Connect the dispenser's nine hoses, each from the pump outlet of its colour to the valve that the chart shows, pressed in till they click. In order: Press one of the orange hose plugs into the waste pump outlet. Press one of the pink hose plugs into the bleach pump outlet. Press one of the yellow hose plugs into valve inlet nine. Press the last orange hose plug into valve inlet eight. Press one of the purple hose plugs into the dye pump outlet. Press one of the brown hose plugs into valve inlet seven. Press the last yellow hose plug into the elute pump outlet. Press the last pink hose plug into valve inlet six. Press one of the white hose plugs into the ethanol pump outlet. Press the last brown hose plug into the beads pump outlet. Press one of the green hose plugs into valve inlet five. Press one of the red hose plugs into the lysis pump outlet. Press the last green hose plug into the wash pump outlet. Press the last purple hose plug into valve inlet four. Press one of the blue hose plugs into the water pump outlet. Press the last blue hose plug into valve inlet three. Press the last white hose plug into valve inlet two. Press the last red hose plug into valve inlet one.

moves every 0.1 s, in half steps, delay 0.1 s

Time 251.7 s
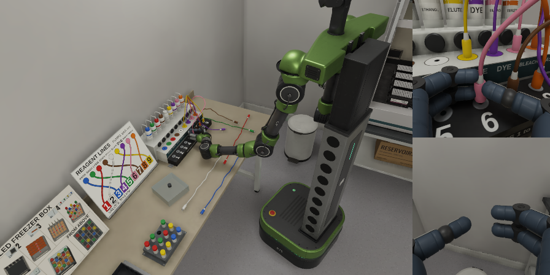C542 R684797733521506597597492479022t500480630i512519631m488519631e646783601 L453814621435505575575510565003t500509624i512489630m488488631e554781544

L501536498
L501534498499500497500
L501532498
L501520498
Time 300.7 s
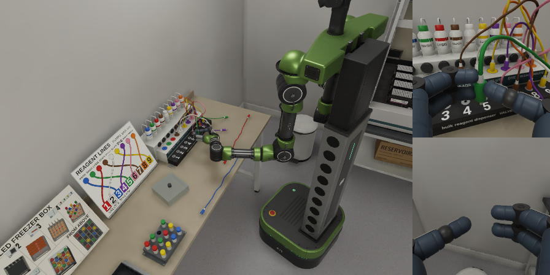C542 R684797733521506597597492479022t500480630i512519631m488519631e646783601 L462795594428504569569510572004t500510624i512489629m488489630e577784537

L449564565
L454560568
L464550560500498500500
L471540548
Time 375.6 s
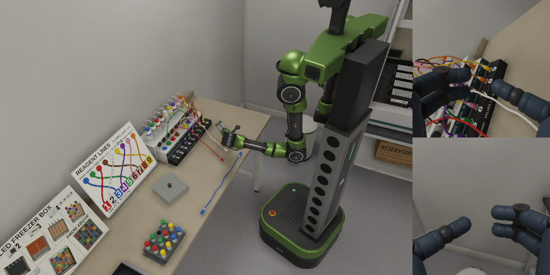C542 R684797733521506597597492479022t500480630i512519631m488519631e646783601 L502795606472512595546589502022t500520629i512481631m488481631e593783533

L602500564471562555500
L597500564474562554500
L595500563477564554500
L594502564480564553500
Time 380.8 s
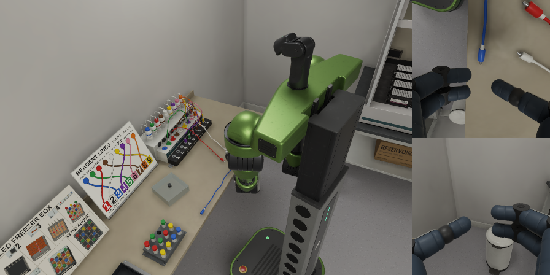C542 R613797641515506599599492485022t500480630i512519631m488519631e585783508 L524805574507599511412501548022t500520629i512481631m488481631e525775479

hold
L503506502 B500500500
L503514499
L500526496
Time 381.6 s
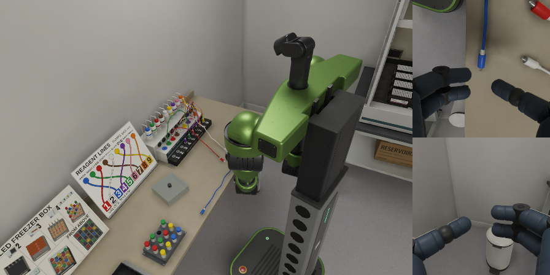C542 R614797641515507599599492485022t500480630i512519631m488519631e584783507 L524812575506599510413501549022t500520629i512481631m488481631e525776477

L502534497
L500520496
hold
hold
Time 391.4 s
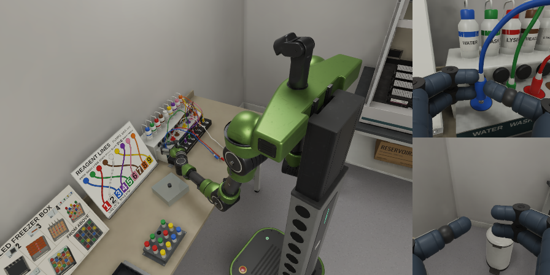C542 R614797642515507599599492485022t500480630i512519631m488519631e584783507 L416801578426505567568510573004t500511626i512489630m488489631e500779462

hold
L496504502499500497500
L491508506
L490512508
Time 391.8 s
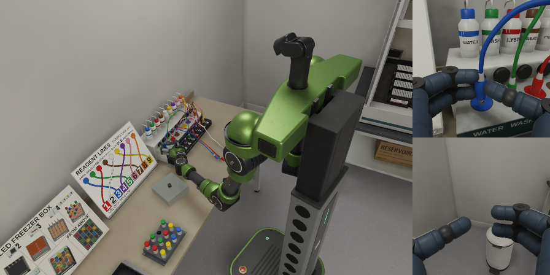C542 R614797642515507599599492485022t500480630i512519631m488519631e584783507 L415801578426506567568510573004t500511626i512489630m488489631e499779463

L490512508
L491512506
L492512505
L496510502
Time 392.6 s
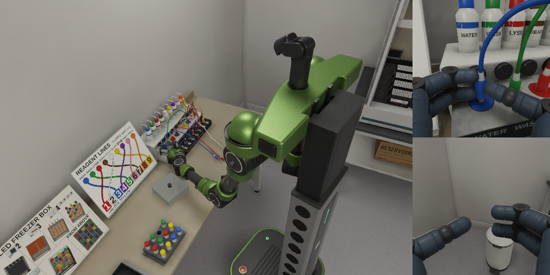C542 R614797641515506599599492485022t500480630i512519631m488519631e584783507 L413804580426506567568510573004t500511626i512489630m488489631e497777466

L499532497t500482487i500517489m500519488
L499536497
L500540496
hold
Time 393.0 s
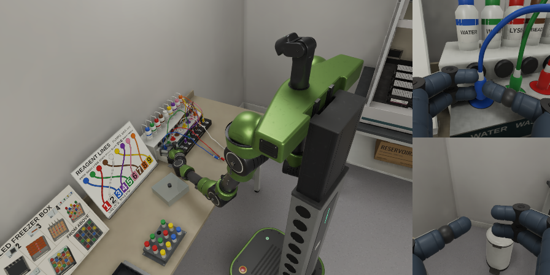C542 R614797641515506599599492485022t500480630i512519631m488519631e584783507 L413806580426505567568510573003t500510625i512489630m488489631e496777467

L500530496
L500520496
L500508496
L500500496
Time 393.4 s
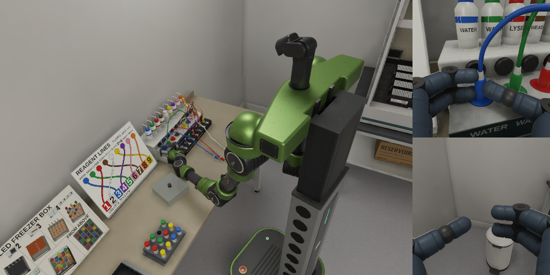C542 R614797641515506599599492485022t500480630i512519631m488519631e584783507 L413806580426505567568510573003t500510625i512489630m488489630e495777467

L500494496
hold
hold
hold
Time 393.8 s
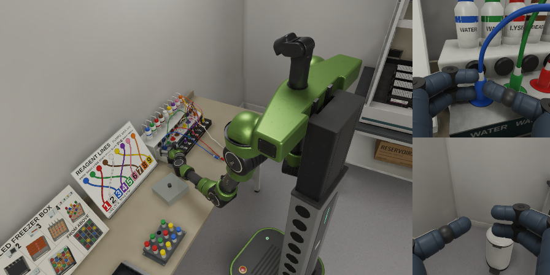C542 R613798642515507599599492485022t500480630i512519631m488519631e584783507 L413806580426507567568510573003t500510625i512489630m488489631e496777466

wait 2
Lt500485490i500514491m500516490
Lt500494497i500506496m500507495
Lt500506503i500495500m500496499
Lt500510504i500492501m500492500
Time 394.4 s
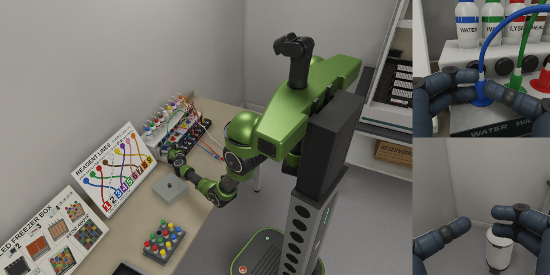C542 R614797642515507599599492485022t500480630i512519631m488519631e584783507 L413806580426506567568510573004t500511626i512489630m488489631e497777466

Lt500511504i500491500m500491500
Lt500509503
Lt500503501i500497500m500497500
hold
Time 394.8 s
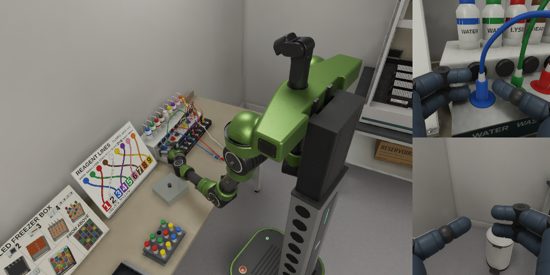C542 R614797641515507599599492485022t500480630i512519631m488519631e584783507 L413806580426506567568510573024t500522630i512481630m488480630e496777466

L504498498t500498499i500501500m500501500
L508496495
L512492488t500499500
L520486479
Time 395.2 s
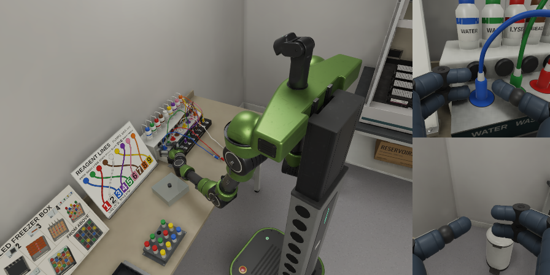C542 R614797642515507599599492485022t500480630i512519631m488519631e584783507 L414806580426506567568510573022t500520629i512481630m488481630e497777466

L528476470
L535466458
L542454446
L546446436
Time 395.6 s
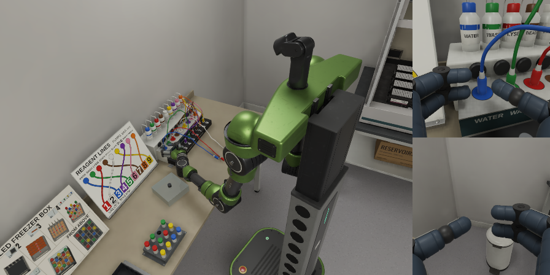C542 R614797642515507599599492485022t500480630i512519631m488519631e584783507 L418802575426506567568510573022t500520630i512481630m488481630e501780461

L551440435501500498500
L556438443500504493500
L563446458498508485500
L572460481494514475500
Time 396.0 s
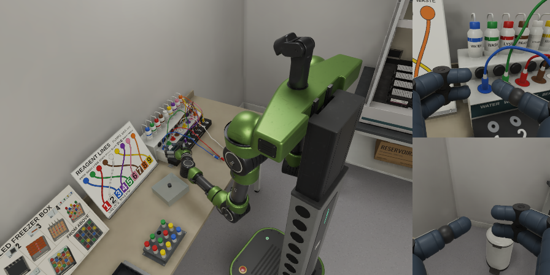C542 R614797641515506599599492485022t500480630i512519631m488519631e584783507 L426793566427508568569508572022t500520630i512481630m488481630e510783450

L583480506488520462500
L595500529480526448500
L602518543472526438500
L609530547463526433500
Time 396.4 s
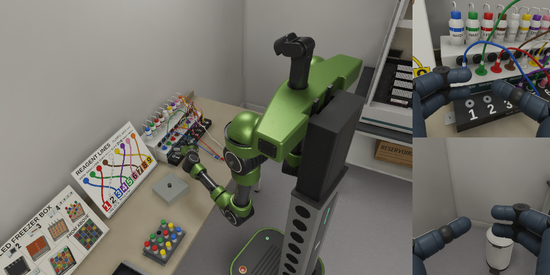C542 R614797641515506599599492485022t500480630i512519631m488519631e584783507 L440791567439528575577497564022t500520630i512481630m488481630e513784446

L611536544454520433500
L612536535446516435500
L610534527440508438500
L606534518436502440500
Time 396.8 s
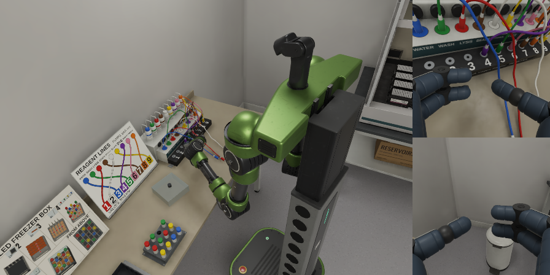C542 R614797642515507599599492485022t500480630i512519631m488519631e584783507 L458797574464563569580484557022t500520630i512481630m488481630e510783453

L603530508431496444500
L598528501428490449500
L590524494428486456500
L581524490430482465500
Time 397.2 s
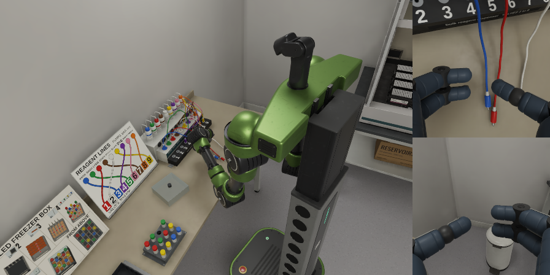C542 R614797642515507599599492485022t500480630i512519631m488519631e584783507 L475803576487591539574483565022t500520630i512481630m488481630e506779466

L568528488438482472500
L554538488447484480500
L539546489462488486500
L524552491475492492500
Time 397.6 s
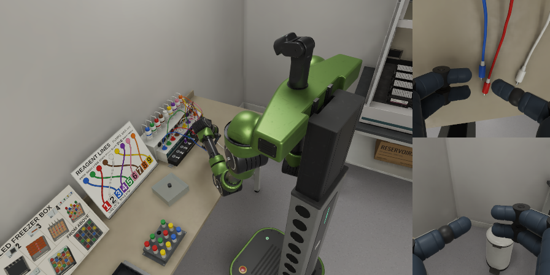C542 R614797642515507599599492485022t500480630i512519631m488519631e584783507 L486809573499600505566496575022t500520630i512481630m488481630e504775478

L513548494
L507540497
L502526497
hold
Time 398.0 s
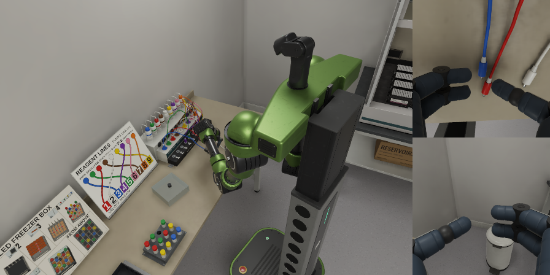C542 R614797642515507599599492485022t500480630i512519631m488519631e584783507 L488816573502600497564501577022t500520630i512481630m488481630e505773480

hold
hold
hold
L488510504499500497500
L478518510498500496500
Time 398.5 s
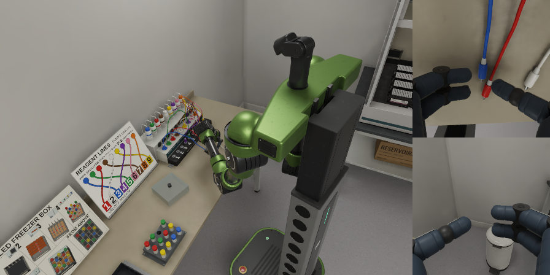C542 R614797642515507599599492485022t500480630i512519631m488519631e584783507 L488818573502600497564501577022t500520630i512481630m488481630e505774480

L467526515
L465528519498502496500
L473534514
L480538509
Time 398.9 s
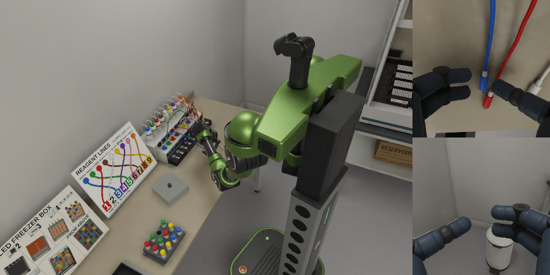C542 R614797642515507599599492485022t500480630i512519631m488519631e584783507 L484821575504600496564501577022t500520630i512481630m488481630e502771483

L492538502
L496534500
L501524498
L504516498
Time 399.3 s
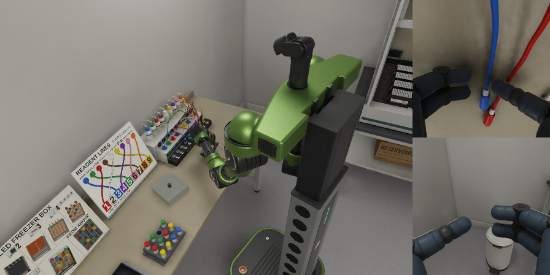C542 R614797642515507599599492485022t500480630i512519631m488519631e584783507 L482827576505600495565501576022t500520630i512481630m488481630e500770485

L512508496
L520504494
L526500488
L530500485
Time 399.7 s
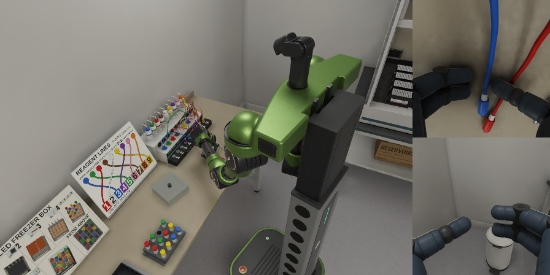C542 R614797642515507599599492485022t500480630i512519631m488519631e584783507 L483829576505600496565500576021t500520629i512481630m488481630e501770485

L528500482
L526500481
hold
L511500490
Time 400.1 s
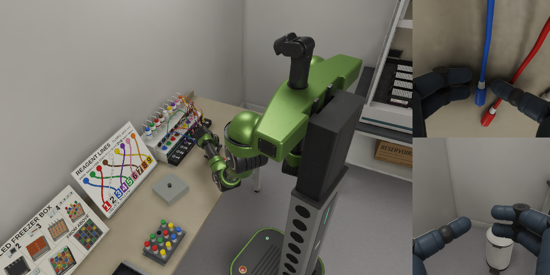C542 R614797642515507599599492485022t500480630i512519631m488519631e584783507 L487829574504600496565500576021t500520629i512481630m488481630e504772482

Lt500501500
hold
hold
Lt500501501
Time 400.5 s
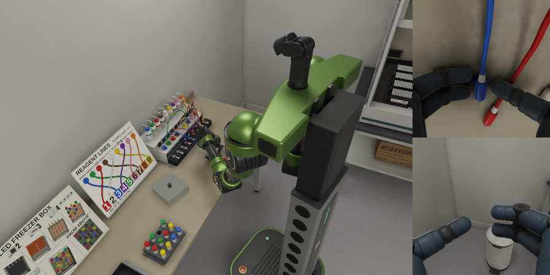C542 R614797642515507599599492485022t500480630i512519631m488519631e584783507 L488829573505600495565500576021t500520629i512481630m488481630e504773481

L499500497
Lt500502501
L499502497
Lt500502501
Lt500497501i500504500m500504500
Lt500496500i500505500m500505500
hold
Lt500495500i500505500m500505500
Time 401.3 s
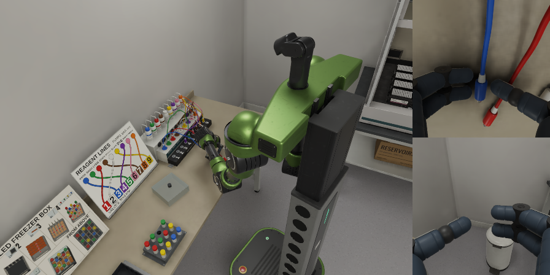C542 R614797642515507599599492485022t500480630i512519631m488519631e584783507 L488829573505600496565500576017t500518629i512484630m488483630e504773481

Li500505500m500505500
Lt500496501i500505500m500505500
Lt500501501i500505500m500499500
Lt500496498i500503498m500504498
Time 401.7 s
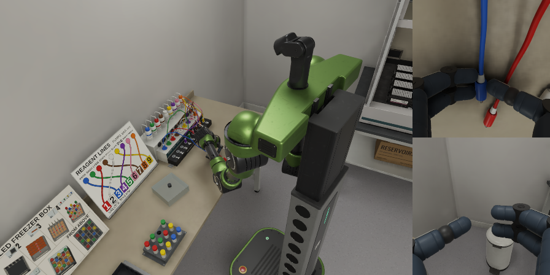C542 R614797642515507599599492485022t500480630i512519631m488519631e584783507 L488829573505600496565500576009t500514629i512488631m488488631e504773481

Lt500487491i500510494m500511494
Lt500479484i500516489m500518489
Lt500478483i500517489m500519488
Lt500480485
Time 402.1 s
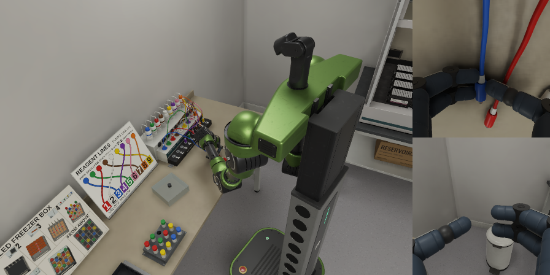C542 R614797642515507599599492485022t500480630i512519631m488519631e584783507 L488830573505600495565500576005t500512627i512490630m488488630e504773481

Lt500482487
L499494497
L499486497
L499474497
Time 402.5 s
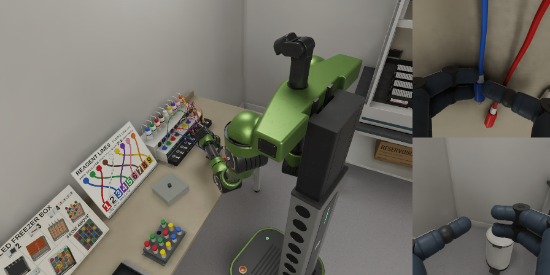C542 R614797642515507599599492485022t500480630i512519631m488519631e584783507 L488830573505600495565501576003t500509624i512489630m488488631e504773481

L501464498
L501456498
L501456498
L499460497
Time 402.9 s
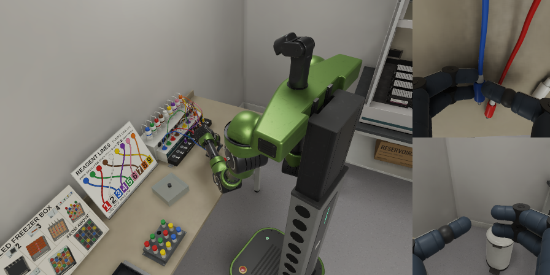C542 R614797642515507599599492485022t500480630i512519631m488519631e584783507 L488825573505600495565501576003t500509624i512489631m488487632e504773481

L499470497
L499480497
hold
hold
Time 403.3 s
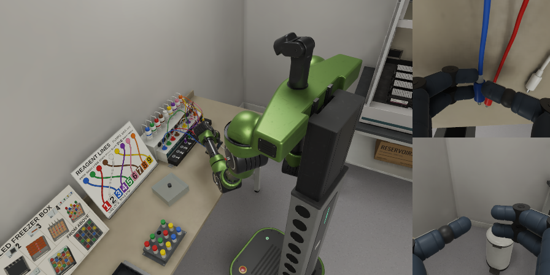C542 R614797642515507599599492485022t500480630i512519631m488519631e584783507 L488820573505600495565501576003t500509624i512489631m488487632e504773481

hold
hold
L501490498
L501480498
L498460499502500501500
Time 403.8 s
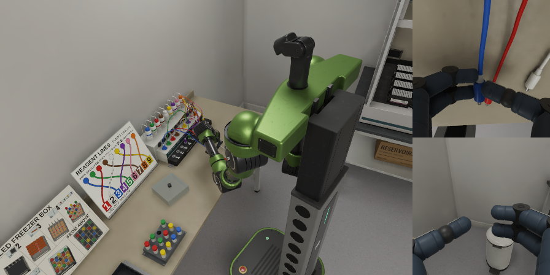C542 R614797642515507599599492485022t500480630i512519631m488519631e584783507 L488819573505600495565501576003t500509624i512489631m488487632e504773481

L498444499505500503500
L493432496514504504500
L487430494524508507500
L478438489538512511500
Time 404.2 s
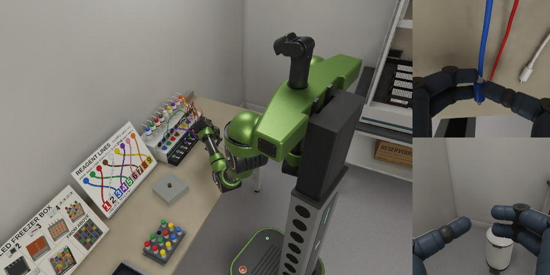C542 R614797642515507599599492485022t500480630i512519631m488519631e584783507 L488812573503600498565499576003t500509624i512489631m488487632e504773481

L472448488552516515500
L464460485564518522500
L458466484572520527500
L454470484575518534500
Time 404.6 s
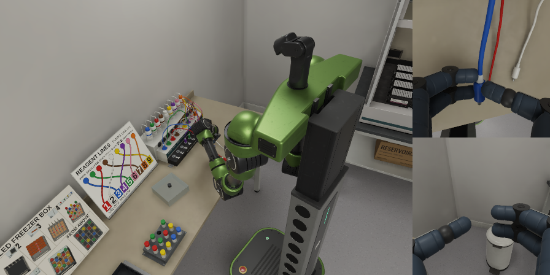C542 R614797642515507599599492485022t500480630i512519631m488519631e584783507 L484803573497597523571486569003t500509624i512489631m488487632e505777472

L449472483575514538500
L445472483574508545500
L442474484570502547500
L439476484565496551500
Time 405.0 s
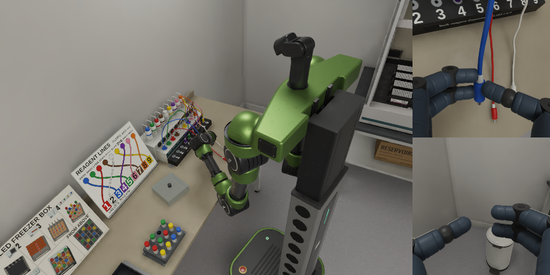C542 R614797642515506599599492485022t500480630i512519631m488519631e584783507 L476798571483578560581476554003t500509624i512489631m488487632e511782455

L439478484559492552500
L439482484553486555500
L438484486547482557500
L438488486542476558500
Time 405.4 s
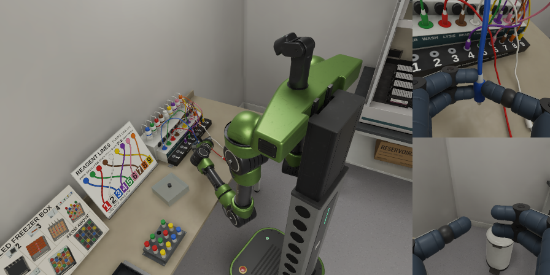C542 R614797642515507599599492485022t500480630i512519631m488519631e584783507 L466794570464546581585481549003t500509624i512489631m488487632e516784444

L439494489533474557500
L442504500524474552500
L445516513517476545500
L449530530511482535500
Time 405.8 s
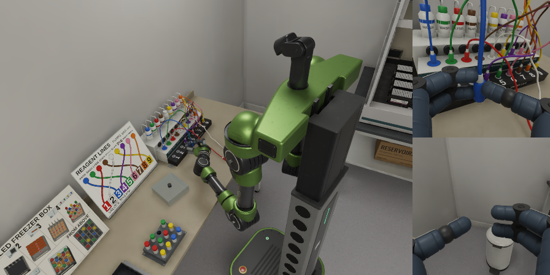C542 R614797642515507599599492485022t500480630i512519631m488519631e584783507 L455792569444515581582496557003t500508624i512489631m488487632e518784440

L453542546506486525500
L458550561
L463554573500496507500
L466554571
